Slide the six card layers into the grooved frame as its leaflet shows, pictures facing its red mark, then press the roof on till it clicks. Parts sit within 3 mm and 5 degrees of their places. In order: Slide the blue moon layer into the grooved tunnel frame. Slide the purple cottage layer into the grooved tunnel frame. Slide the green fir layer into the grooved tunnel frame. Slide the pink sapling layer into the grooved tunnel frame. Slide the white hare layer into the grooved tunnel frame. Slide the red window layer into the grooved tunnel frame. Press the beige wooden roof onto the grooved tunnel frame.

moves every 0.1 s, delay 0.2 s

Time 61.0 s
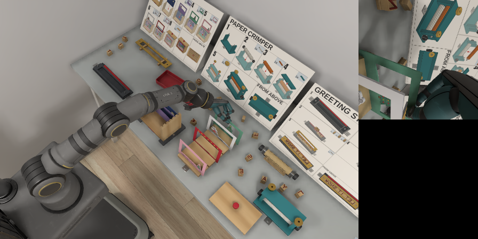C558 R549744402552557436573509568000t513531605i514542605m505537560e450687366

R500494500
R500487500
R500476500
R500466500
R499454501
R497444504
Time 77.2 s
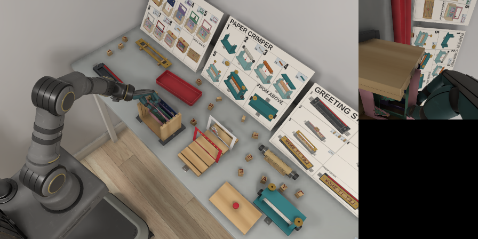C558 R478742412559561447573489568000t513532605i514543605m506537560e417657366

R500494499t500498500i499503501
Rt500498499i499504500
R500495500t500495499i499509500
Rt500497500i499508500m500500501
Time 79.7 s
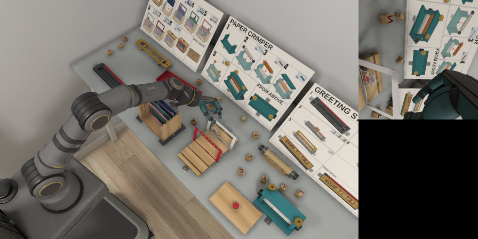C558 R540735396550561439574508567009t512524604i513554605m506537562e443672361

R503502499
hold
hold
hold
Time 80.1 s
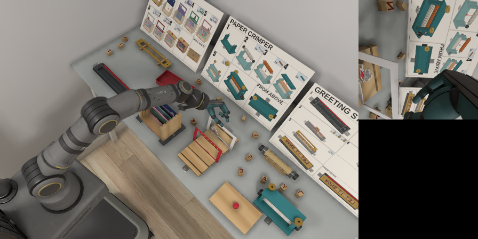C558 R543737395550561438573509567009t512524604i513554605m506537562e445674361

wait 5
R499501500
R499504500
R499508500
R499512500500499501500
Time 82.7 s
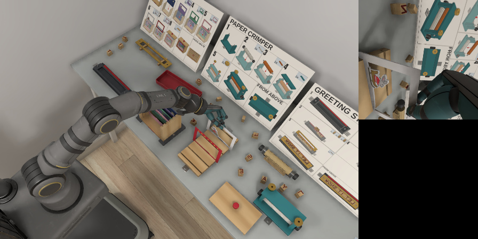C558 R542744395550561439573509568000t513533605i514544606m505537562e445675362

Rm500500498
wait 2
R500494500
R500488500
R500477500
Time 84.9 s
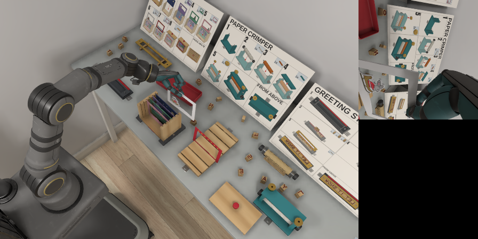C558 R496712411558559443573494568000t512532605i514543605m505537559e416650354

R459506498502501498500
R471507498501500499500
R481507499500500499500
R490504500
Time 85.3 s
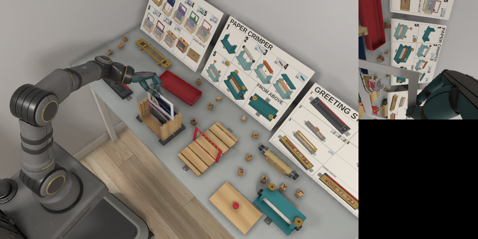C558 R479713410560558445573489568000t512532605i514543605m505537559e411648352

R496502500
hold
hold
hold
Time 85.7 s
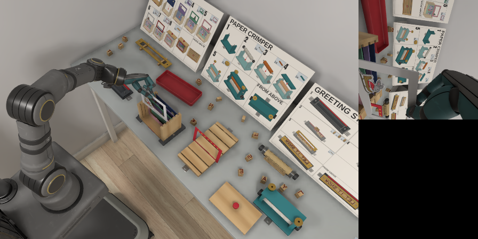C558 R475715410561558445572489568000t512532605i514543605m505537559e410648352

hold
hold
R502500500
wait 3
R500501500501502500500
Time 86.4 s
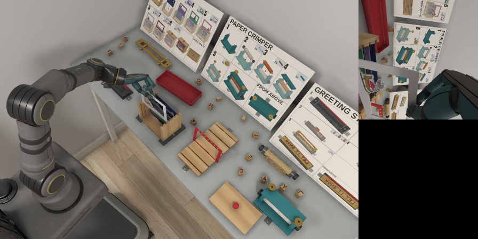C558 R475715410560558445572489568000t512532605i514544606m505537559e410648352

R500503500502504500500
R500504500502504500500
hold
R500504500501501500500
R500505500
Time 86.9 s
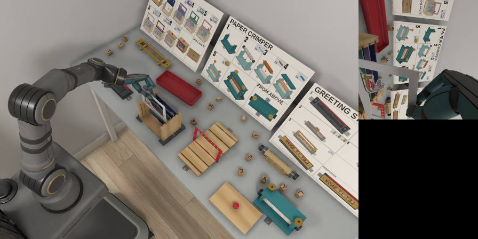C558 R475716410558559444575488565000t512532605i514544606m505537559e411649353

R500506501
R500504502
R500504501501500501500
R501504499502500502500
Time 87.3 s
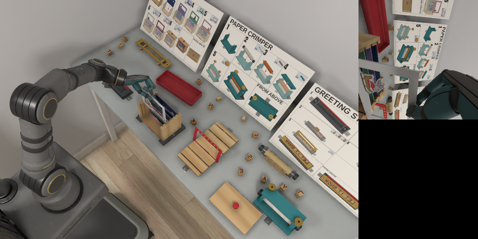C558 R475718410558559444575487565000t512533605i514544606m505537559e411649354

R502504498
hold
hold
hold
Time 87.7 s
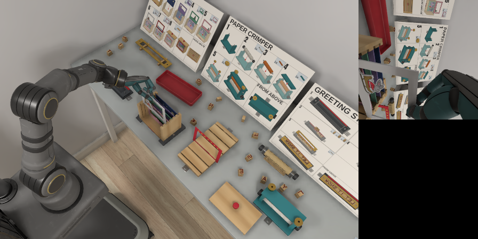C558 R475719410557561445575487564000t512533605i514544606m505537559e411649354

R501503499501500501500
R501507498
R502516498502500501500
R502524498
R501533499
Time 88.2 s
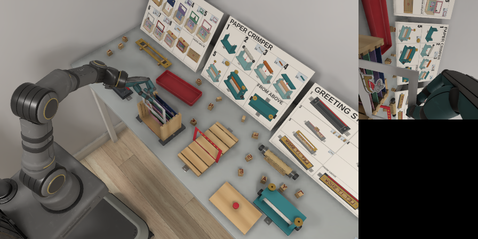C558 R475721410557562446576487564000t512533605i514544606m505537559e412649355

R501538499
R500540500e514513519
R501537500
R501530500
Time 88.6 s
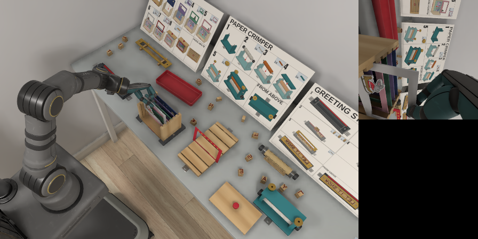C558 R475732410556562446576487564000t512533605i514544606m505537559e415653360

R501522500t501503499i500500499
R500514500t500501500
Rt500499500i500501500
R500499499t500499500i500502501
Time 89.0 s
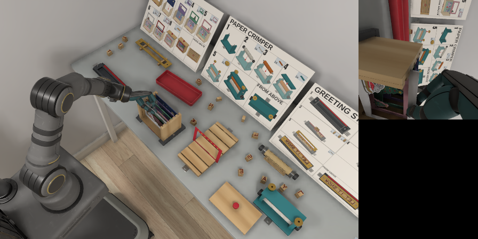C558 R475742410557562446576487564000t512532605i514544606m505537559e418656365

R500494499t500498500i499503501
R500493499t500498500i499504501
Rt500495500i499508500m500500501
Rt500497500i499507500m500500502
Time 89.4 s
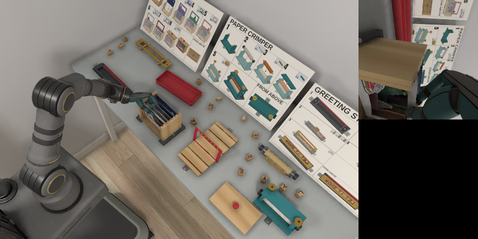C558 R475742410557563446576487564000t512530605i514546606m505537559e418656364

Rt500499500i499505500m500500502
Ri500504500m500500502
Ri500504500
Ri500504499
hold
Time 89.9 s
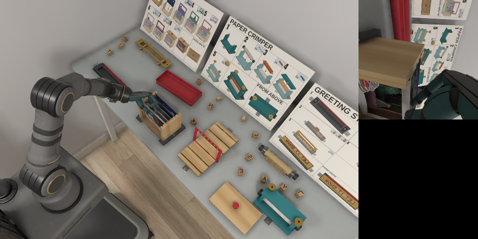C558 R475741410556563446576487564003t512528605i513549607m505537562e417656364

hold
R501499500i500500499
R501494500
R502488499t501498500i500501500
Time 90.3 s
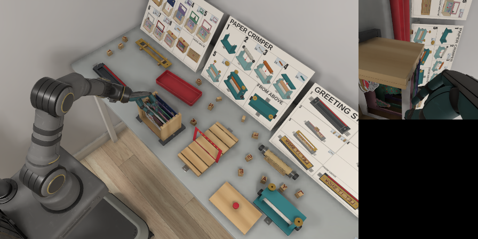C558 R475741410556563446576487564004t512528605i513552606m505537562e417656364

R510480495t500496499i499504500
R521476489499499501500
R536481481498499502500t500498500
R548489475496499503500i500501500
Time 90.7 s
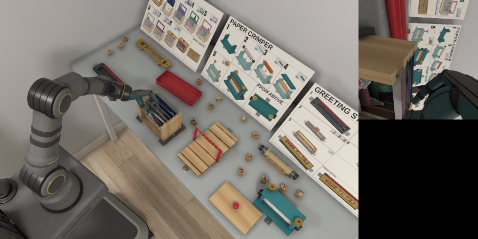C558 R478736408556563446575487564008t512525604i513554605m505537562e416653360

R555496471495499504500
R558499470495499505500
R558500469495499505500
R558500469496498505500
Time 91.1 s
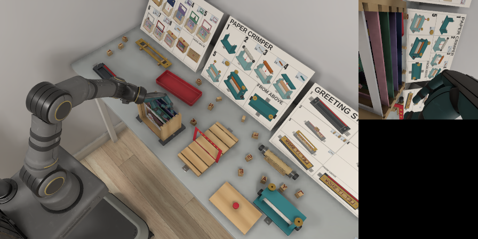C558 R495733400554562444575494566009t512524605i513555605m505537562e420652356

R558500469495498504500
R557501470495498505500
R554504472495498504500
R548506475496499504500
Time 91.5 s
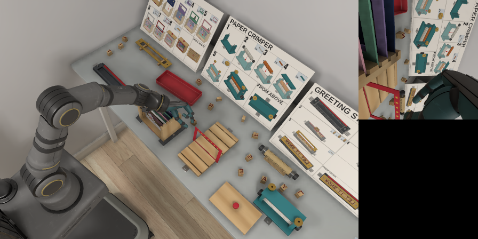C558 R514733389552562441574502567009t512524605i513555605m505537562e427654354

R535509482
R523509489499499502500
R511507495
hold
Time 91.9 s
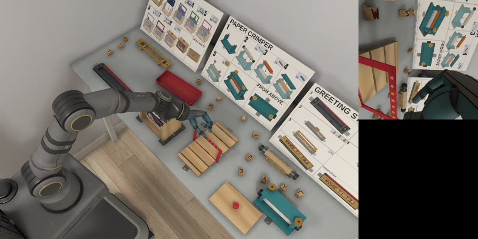C558 R527736382550562439573508567009t512524605i513555605m505537562e433659354

hold
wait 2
R500500500
R500501500
R500503500
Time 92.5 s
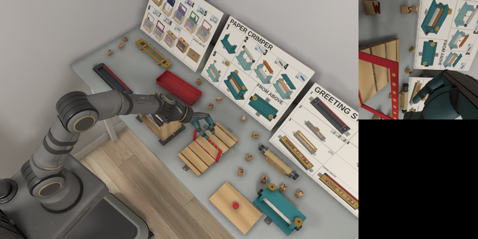C558 R529737382550562439573508568009t512524605i513555605m505537562e434659354

R499506500
R499510499
R498514499
R498516499
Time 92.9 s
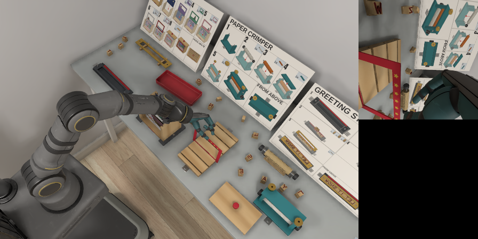C558 R528738382550562439573508568009t512524605i513555605m505537562e435660355

R499514499t500503500i500498500
R499511500t500504499i500497499m500500499
R500506500t500502500i500499500m500500501
Rt500503499i500498499m500500499
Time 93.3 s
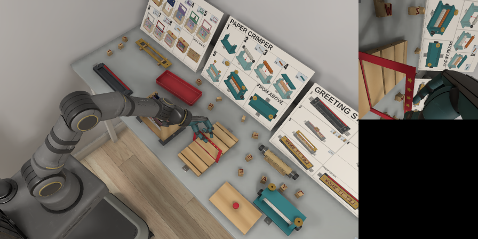C558 R528743381550562439573508568006t512526605i513553605m505537562e436661356

Rt500499500i500500501m500500501
Rt500502500i500499500m500500499
Rt500502500i500499500m500500499
Rt500504500i500496500m500500501
Rt500504500i500496500m500500501
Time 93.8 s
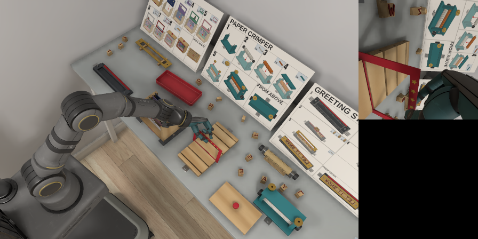C558 R528744381550562439573508568003t513528604i513552605m506537561e436662357

Rt500504500i500496500
Rt500504500i501495500
Rt500504500i501495500
Rt500504500i501495500
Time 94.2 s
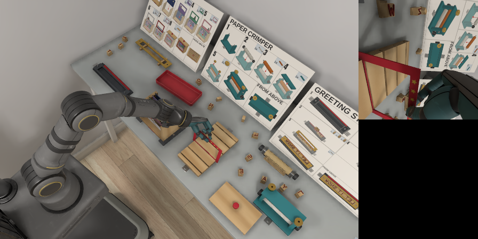C558 R528744381550562439573508568000t513533604i513547605m506537562e436662357

Rt500502499i500497499
Rm500500498
hold
Ri500499499m500500498
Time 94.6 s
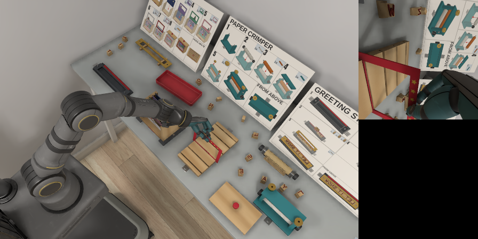C558 R528744381550562439573508568000t513533605i514545606m506537562e436662357

hold
R500500500
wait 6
R499494500
R499487500
R500476500
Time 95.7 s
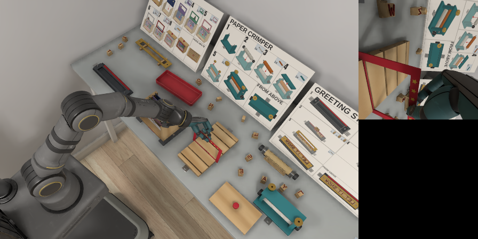C558 R528744381550562439573508568000t513534604i514546605m506537560e436661357

R500466500499500500500
R499453501
R496444504
R487443514500500499500
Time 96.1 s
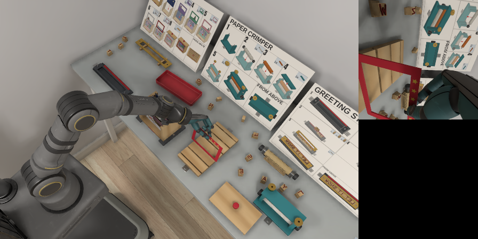C558 R528736382550561439573508568000t513534604i514546605m506537560e432657354

R476449525501500498500
R463461534502500497500
R454473536503500496500
R446485534503501495500
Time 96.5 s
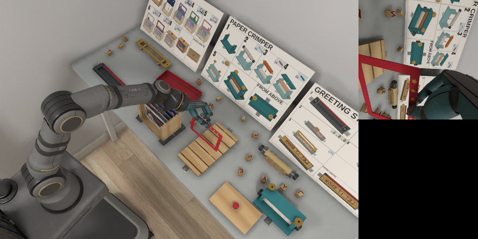C558 R522717387551561439573507568000t513534604i514546605m506537560e425652350

R441492530503501494500
R437497527503501494500
R436499523503500494500
R436501520503500495500
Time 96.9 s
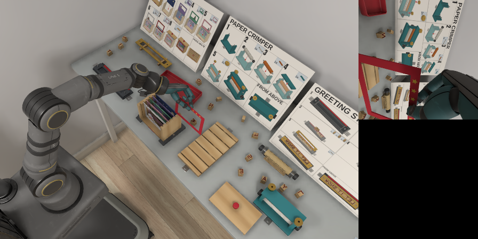C558 R504712398554560441573500568000t513534604i514546605m506537560e416649350

R439503517503500495500
R448505513503500496500
R458506510502500496500
R471507507
